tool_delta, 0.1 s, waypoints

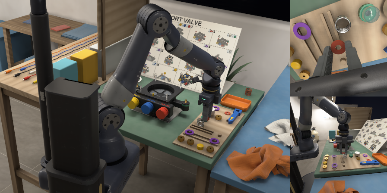R 288 794 1308, 1 100 0, 55 0 84, 25. Base. Camera 870, 2 48 88, 100 -4 0

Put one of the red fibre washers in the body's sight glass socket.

R586538466500501501497 B500500500
